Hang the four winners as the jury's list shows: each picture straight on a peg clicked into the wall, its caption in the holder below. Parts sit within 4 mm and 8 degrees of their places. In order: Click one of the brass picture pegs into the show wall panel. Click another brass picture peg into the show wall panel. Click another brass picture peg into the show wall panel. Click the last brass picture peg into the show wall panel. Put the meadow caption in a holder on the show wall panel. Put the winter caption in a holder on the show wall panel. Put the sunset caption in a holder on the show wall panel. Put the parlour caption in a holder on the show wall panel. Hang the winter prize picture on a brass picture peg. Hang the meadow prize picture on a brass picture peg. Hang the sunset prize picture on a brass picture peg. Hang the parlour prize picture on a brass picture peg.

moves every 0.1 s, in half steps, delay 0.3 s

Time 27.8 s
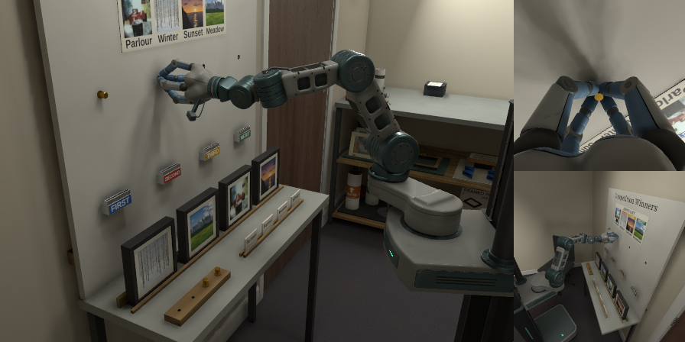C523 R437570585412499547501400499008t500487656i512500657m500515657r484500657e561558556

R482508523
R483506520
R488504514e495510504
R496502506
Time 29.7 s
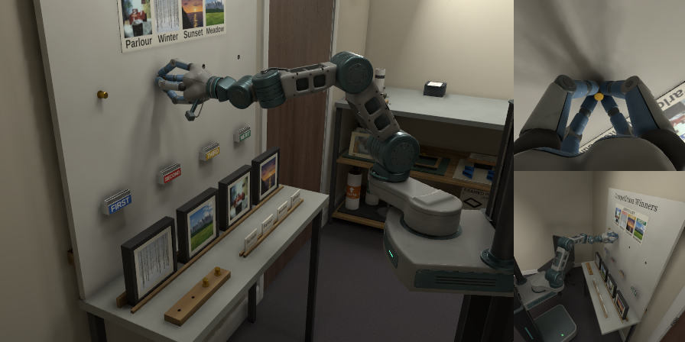C523 R436570585412499548501400499014t500484656i515500657m500518657r481500657e561558556

R560506461498500496500t500493501r495500501
R563530449493500488500m500501500
R554558442487502479500
R539578438484502472500
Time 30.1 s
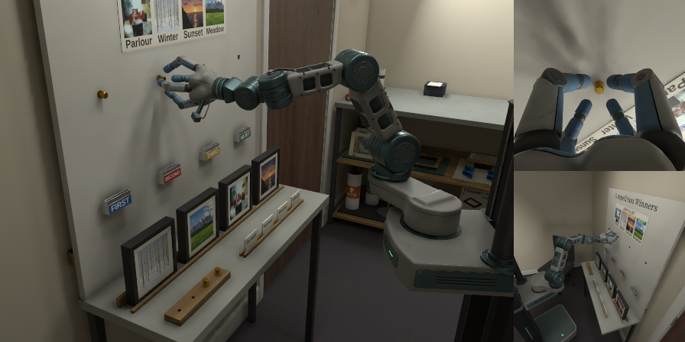C523 R442571582412499547501400499043t500469657i530500657m500531657r468500657e564557555

R531586435481500467500
R530588437481500465500
R529588440481502465500
R529588440482502464500
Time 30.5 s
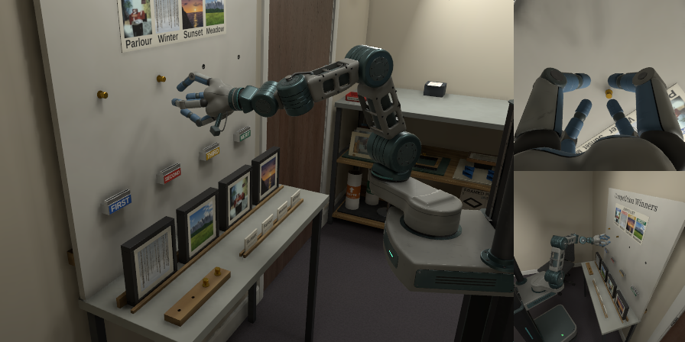C523 R454586568414520547483402510044t500468658i531500657m500531657r468500658e572553551

R528588438481500465500
R528588438481500465500
R527588441481500465500
R522590440481500465500
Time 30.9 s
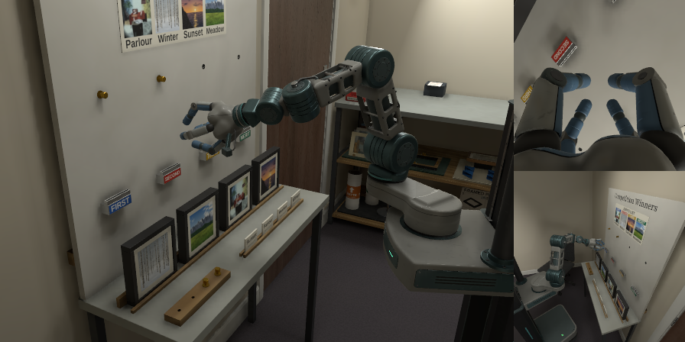C523 R459603557421543543462410521044t500468658i531500657m500531657r468500658e571553548

R521590443481500467500e472520481
R517592443481500467500
R516594445481500467500
R511594445481500467500
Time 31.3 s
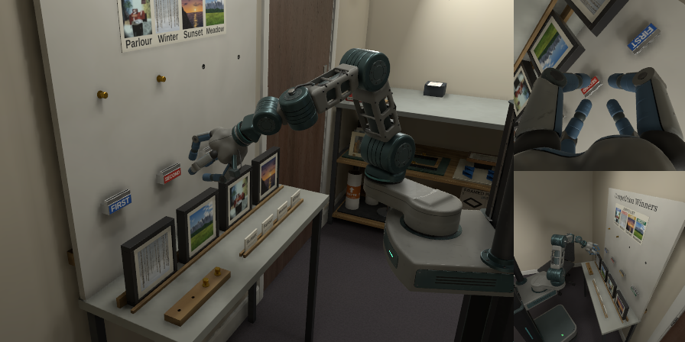C523 R465622544435567536442426532044t500468658i531500657m500531657r468500658e567554544

R510596446481500467500
R505596446480498467500
R504596448480498467500
R501596456481500465500
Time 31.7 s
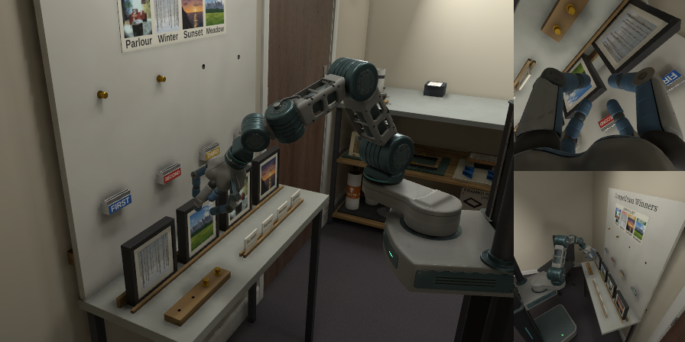C523 R469643532453584526426446541044t500468658i531500657m500531657r468500658e559559540

R498594466481500465500
R492590482480500467500e431562507
R488582497480500469500
R487568505482500473500
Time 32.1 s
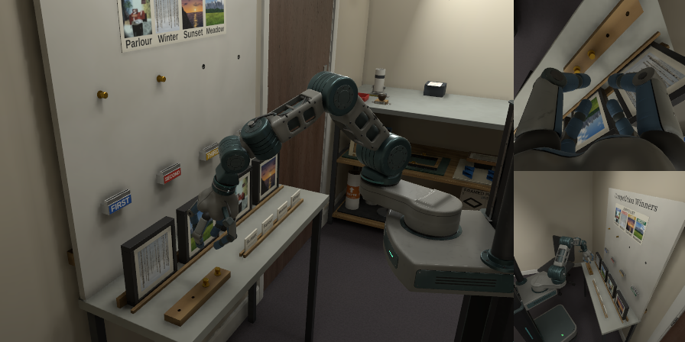C523 R470666520479597513415475547044t500468658i531500657m500531657r468500658e543570535

R487550505487498479500
R493526505492500491500
R499508503497500497500
hold
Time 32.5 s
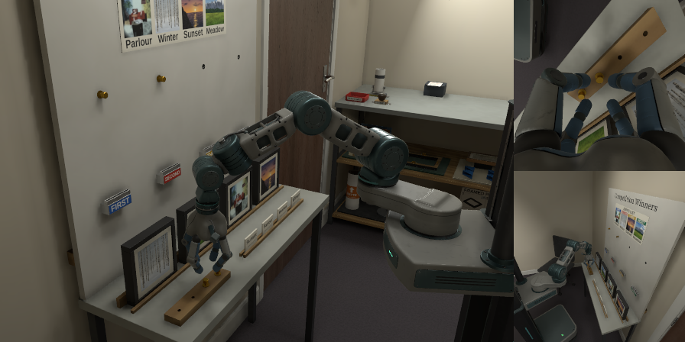C523 R468680519497600502413497549044t500468658i531500657m500531657r468500658e533580537

hold
R498500501
R498510501t500505500i496500501m500496501r506500500
R498530501
R498542501t500505500i496500500m500496500r506500500
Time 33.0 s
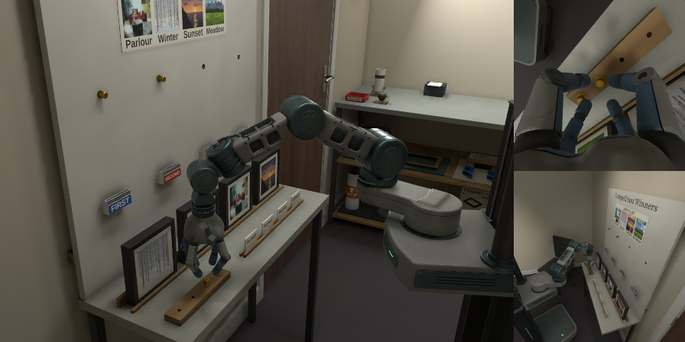C523 R468682520500600500413500548044t500468658i531500657m500531657r468500658e530583538

R498542501t500505500i495500500m500494500r506500500
R500534500t500505500i494500500m500494500r506500500
R500524500t500505500m500495500r506500500
R500512500t500505500i495500500m500494500r506500500
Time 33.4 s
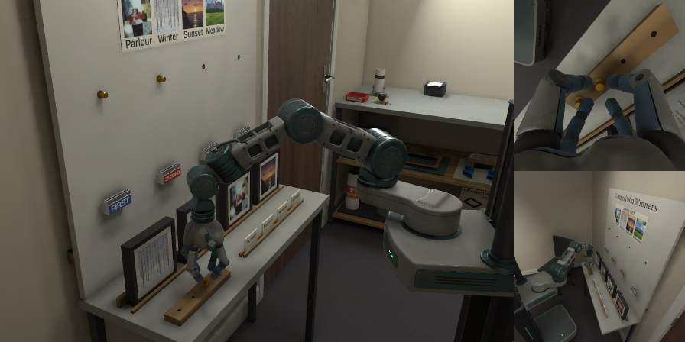C523 R468688520500600500413500549034t500474658i528500658m500527658r474500658e527587537

R500504500t500505500i494500500m500494500r506500500
Rt500505500i494500500m500495500r506500500
Rt500506500i494500500m500494500r506500500
Rt500506500i494500500m500494500r501500500
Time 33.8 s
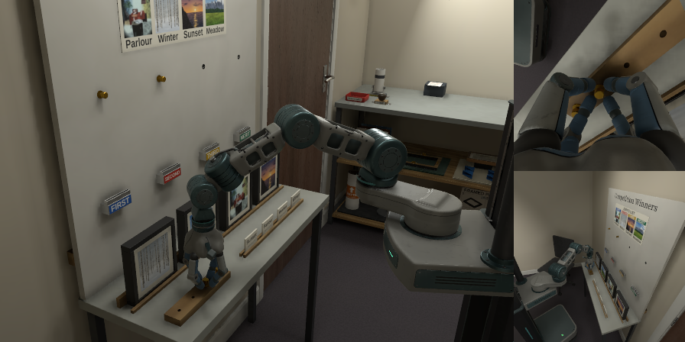C523 R468692520500600500413500548021t500480658i521500658m500520658r481500658e526589537

Rt500501499i499500499m500498499r503500498
Rt500504498i494500497m500494497r508500496
Rt500507496i490500495m500490494r513500494
Rr511500495
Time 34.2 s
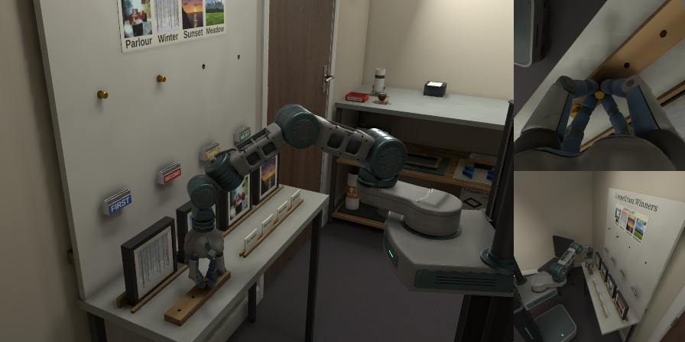C523 R468692520500600500413500548013t500484659i517500658m500516659r484500659e527589537

Ri491500495m500491495
Rt500506497
R500496500
R500480500
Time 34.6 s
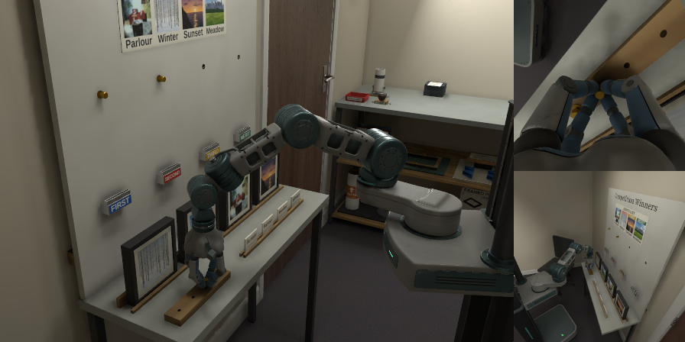C523 R468692520500600500413500548011t500485658i516500658m500515658r485500658e526589537

R500460500
R500442500502500504500
R503428501504500509500e535458505
R506414515508500514500t500507496i490500495m500489495r512500494e552448510
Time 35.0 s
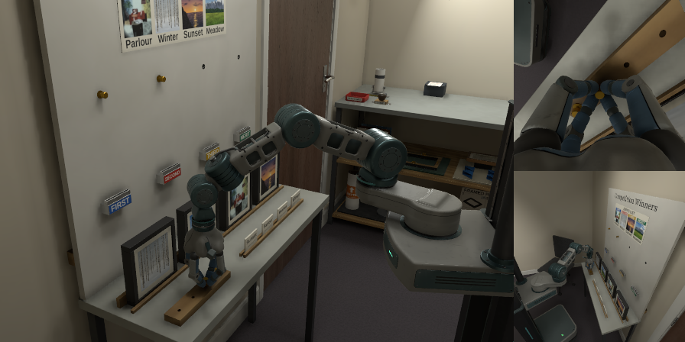C523 R468690520500600500413500548011t500485658i516500657m500516657r485500658e528587537

R514408533512500519500t500508496i488500494m500488494r513500493
R519412550515500524500t500507497i490500495m500489495r512500494
R522418562516500528500t500508496i488500494m500488494r513500493
R526420571517500530500t500507496i490500495m500489494r512500494
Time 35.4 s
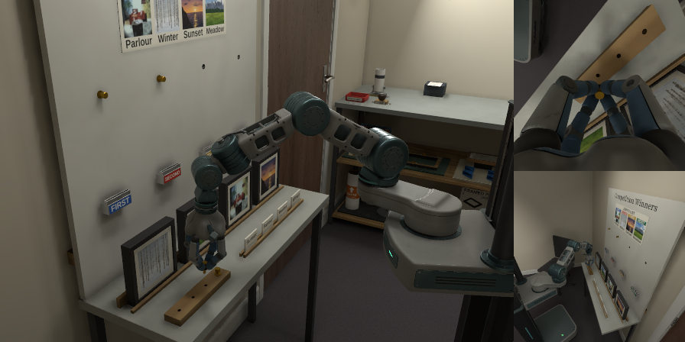C523 R468676521494600503413493548011t500485657i516500657m500515657r485500658e534579539

R526422571517500530500t500508496i488500494m500488494r513500493
R525424570516500528500t500507497i490500495m500489495r512500494
R524424570518502527500t500506497i491500496m500491495r510500495
R522424571518502527500t500507497i490500495m500489495r511500495
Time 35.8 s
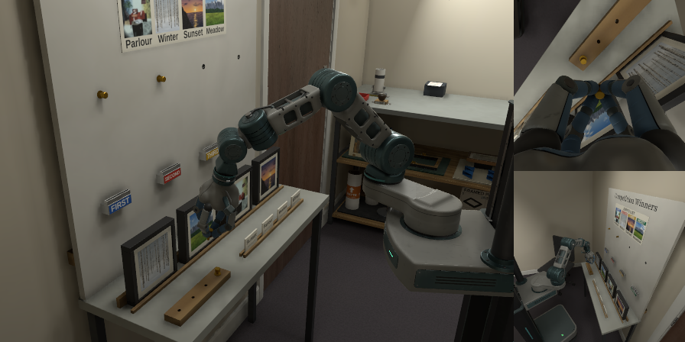C523 R472658534474596513416471546011t500485657i516500657m500515657r486500658e551565544

R522424571516500528500t500508496i488500494m500488494r513500494
R520426572516500528500t500507497i490500495m500489495r512500495
R516426574516500528500t500506497i491500496m500491495r510500495
R514426573516500528500
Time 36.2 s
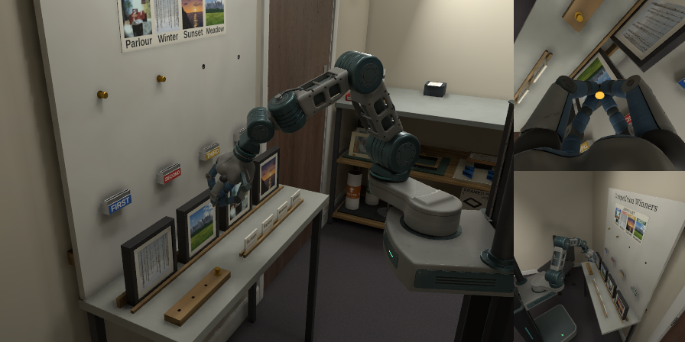C523 R476642549455586524425449542011t500485657i516500657m500515657r486500658e567556551

R512426575516502528500m500491496
R511428578516502528500
R507428577516500528500
R505428578516500528500
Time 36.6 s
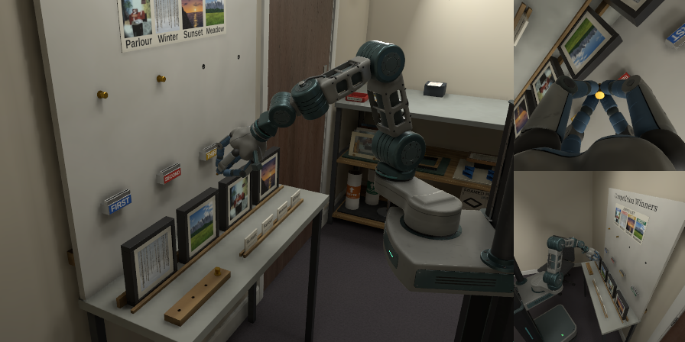C523 R479626565439572533437430535011t500485657i516500657m500515657r486500658e581551558

R503430579515500526500
R501430580515500526500
R501430580514500527500
R501430580514500529500
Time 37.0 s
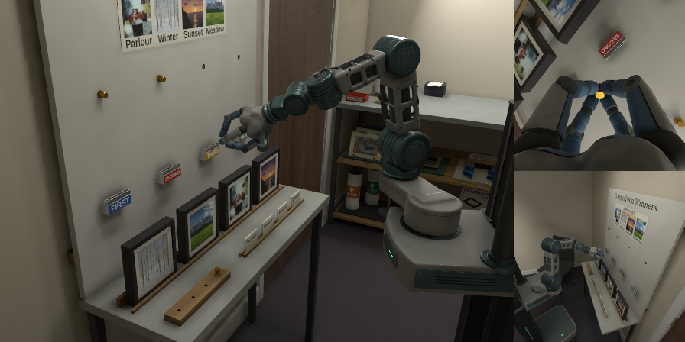C523 R481610581426554540453416526011t500485657i516500657m500516658r486500658e592549563

R501430580516500528500
R501430578515500526500t500507497i489500495m500489494r512500494
R501430578514500527500i488500494m500488493r513500493
R501430580514500529500t500508496m500487493
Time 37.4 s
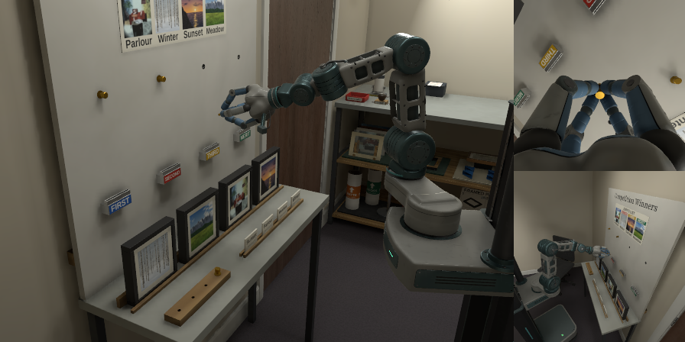C523 R481595598417534545470406517011t500485657i516500657m500516658r486500658e600548567

R497434580515500526500
R476446576511500521500r513500493
R453462568508500514500e453520529
R444482552503500507500
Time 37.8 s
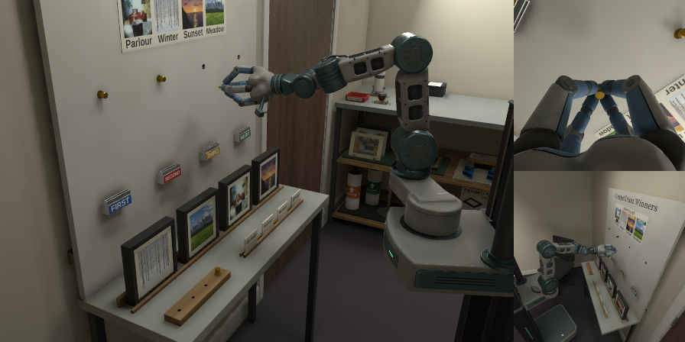C523 R481579615413512548489401506011t500485657i516500657m500515657r486500658e603548570

R452494536502500504500
R470500515
hold
Rt500507497i489500495m500490495r511500495
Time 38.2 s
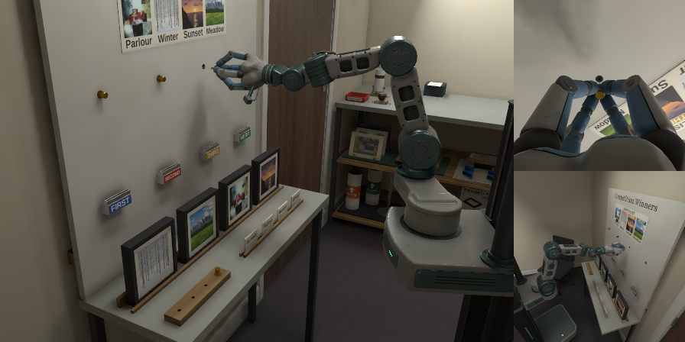C523 R473570630412500548500400500011t500485657i516500657m500515657r486500658e595551576

Rt500505498i491500496m500492496r509500496
hold
Rt500506497r510500495
hold
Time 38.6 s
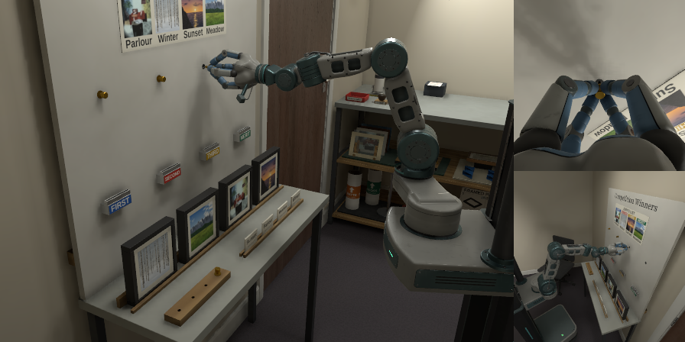C523 R469570632412499548501400500011t500485657i516500657m500515657r486500658e592552577

R494500502
R492500506499502498500
R490500507
R491500504
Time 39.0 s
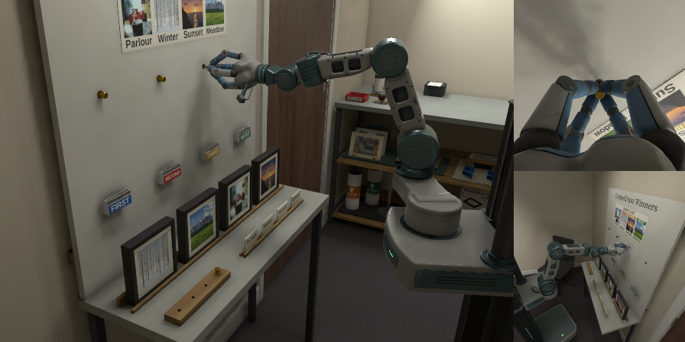C523 R469570631412499548501400500011t500485657i516500657m500515657r486500658e592552577

R491500504
R492500506
R490500507
R489500505
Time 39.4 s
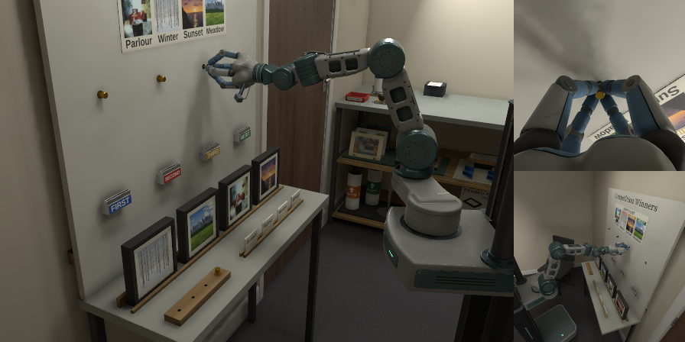C523 R467570633413500549500400500011t500485657i516500657m500516657r486500658e590553577

R489500505t500507497i489500495m500489495r512500494
R498502501i488500494m500488494r513500493
Rt500508496
hold
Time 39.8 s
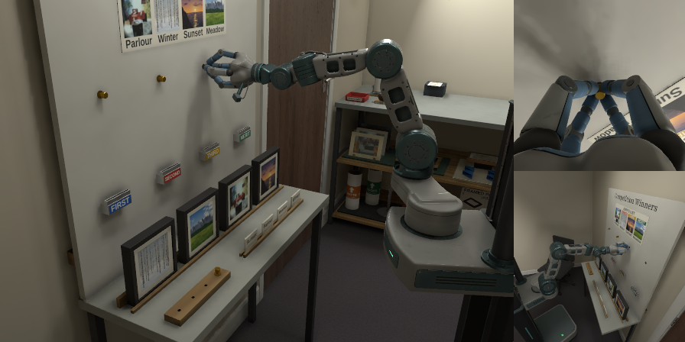C523 R466570633413500549500400500011t500485657i516500657m500515657r486500658e588553578

hold
Ri487500493
hold
R499498498t500509495i485500492m500485492r515500492
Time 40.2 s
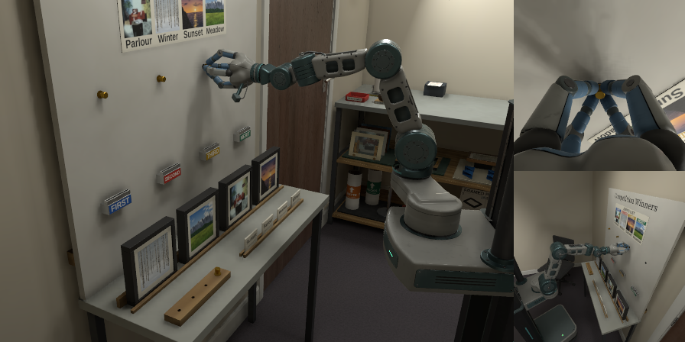C523 R466570634413500549500400500011t500485657i516500657m500515657r486500658e588553578

R490500502t500515491i476500485m500476485r525500484
R480500509t500521488i469500479m500469479r532500478
R476502510t500522487i467500477m500467477r534500476
R476506510t500524485i463500473m500463473r537500472
R472508512t500527482i460500469m500460469r541500467
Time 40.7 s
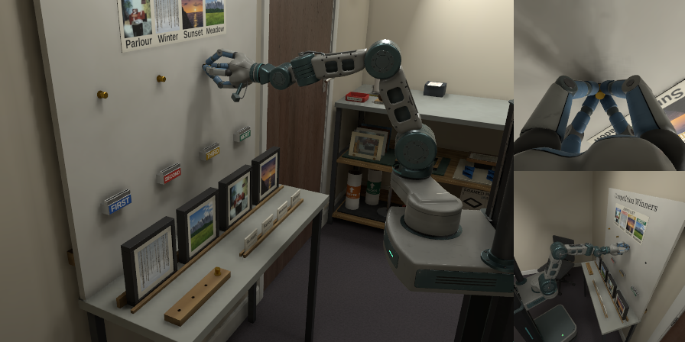C523 R465570634413500549500400500010t500486657i515500657m500515657r487500657e587553578

R471508513t500528480i459500466m500459466r542500465
hold
R479506507t500527481
R486504504
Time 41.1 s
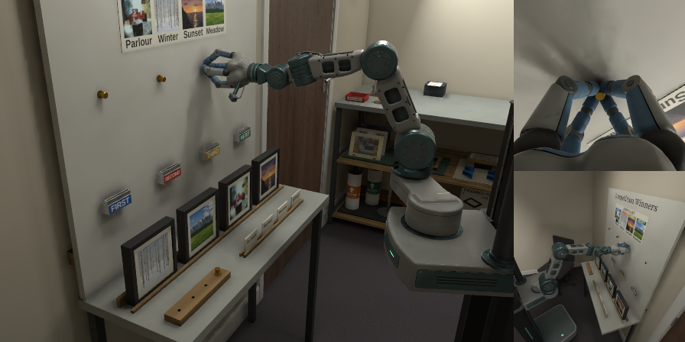C523 R463570635413500549500400500009t500487656i515500657m500515657r487500657e585554578

R494502501
R499500498
R503498497
hold
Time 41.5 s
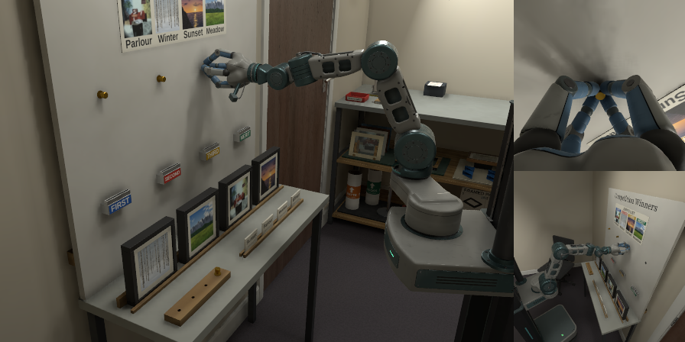C523 R464570635413500549500400500008t500487656i515500657m500515657r487500657e585554578

R502498495
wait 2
R500498496t500515492i477500486m500477486r524500485
Rt500499500i501500500m500499500r499500500
Rt500498500i502500500m500502500r498500500
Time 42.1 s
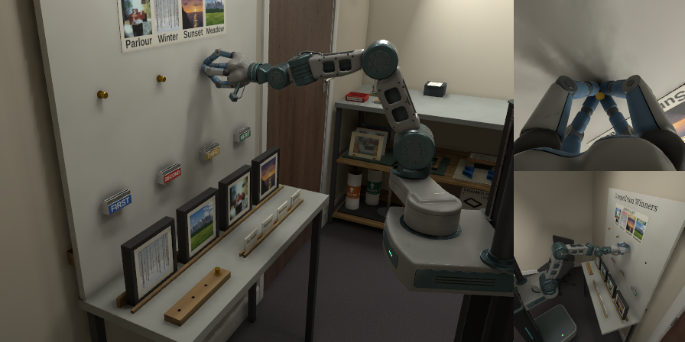C523 R464570635413500549500400500009t500487656i515500657m500515657r487500657e586554578

Rt500496500i504500500m500504500r496500500
R507500495t500490499i510500499m500510499r489500499
R517500488t500483500i514500500m500516500r482500499
R541500478t500487500m500512500
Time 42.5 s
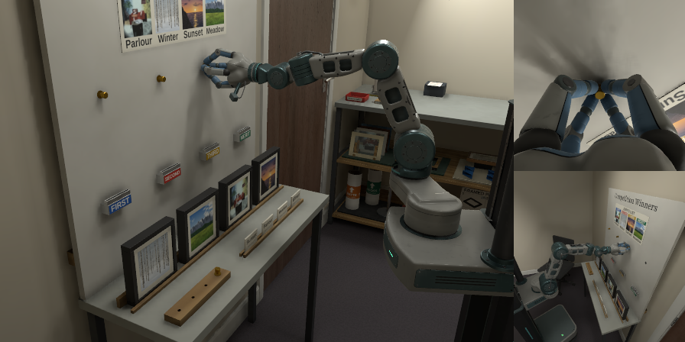C523 R464570635413500549500400500014t500484657i517500657m500517657r484500658e586554578

R557504465499500498500t500494501r493500500
R554524444493500490500
R541548428490500481500
R523564421487500475500
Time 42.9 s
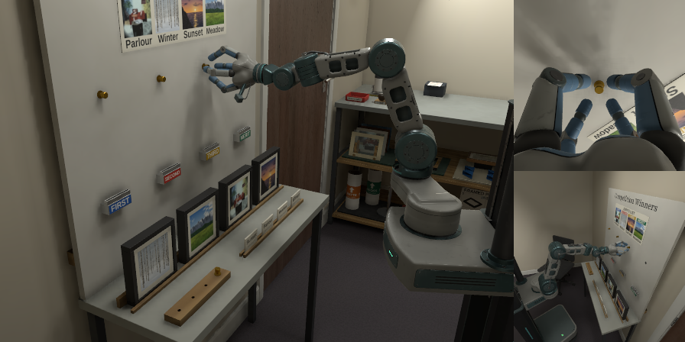C523 R469570631413500549500400500043t500468657i530500657m500530657r468500657e590552577

R514572420485500474500
R507576421484500472500
R507576419486500471500
R507574419486500471500
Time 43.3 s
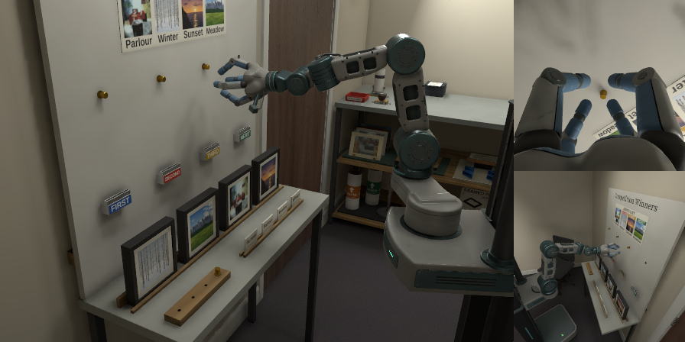C523 R478583614414518548484402509044t500469657i532500657m500531657r468500657e600548571

R507574421484500472500
R507574421483500470500
R507574421483500470500
R507574421484500472500
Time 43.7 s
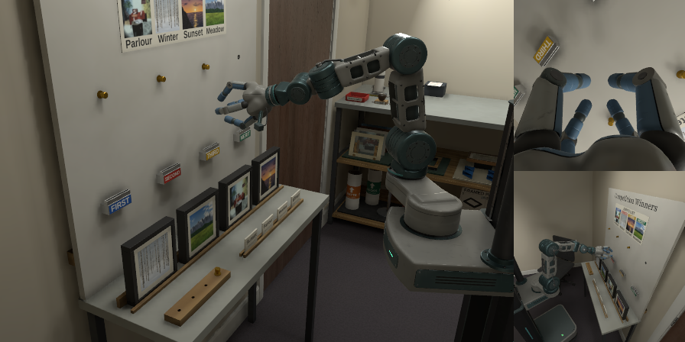C523 R479597599419537545468407518044t500469657i532500657m500531657r468500657e598548568

R506574421486500471500
R504574422486500471500
R502576423484500472500e456514478
R498576423484500472500e450516475
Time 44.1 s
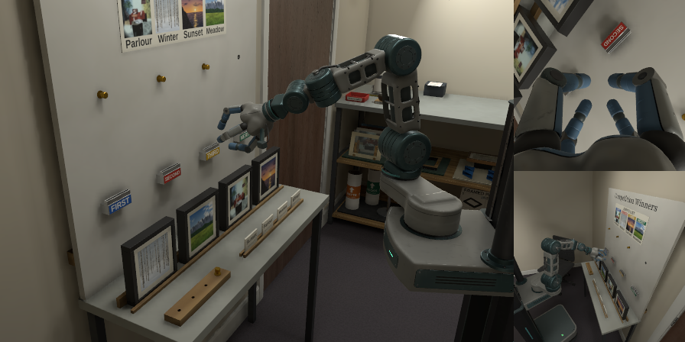C523 R481613583428558539450418528044t500469657i532500657m500531657r468500657e592548564

R498576423484500472500e445518473
R493576423485500474500e440520471
R491578423485498474500
R490578426485498474500
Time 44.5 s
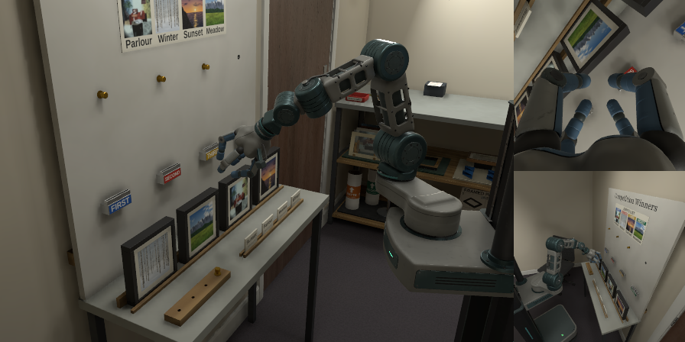C523 R482632564444577531433436537044t500469657i532500657m500531657r468500657e580552557

R488578427484500472500
R488578427485500474500
R486578427485500474500
R485582435484500472500
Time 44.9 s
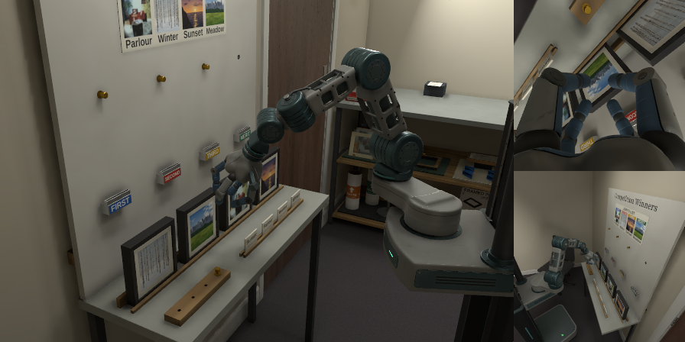C523 R480649548460589522422454543044t500469657i532500657m500531657r468500657e566557551

R484586446483498470500
R483584470482498468500
R483578492482500468500e426564510
R486564504483500475500
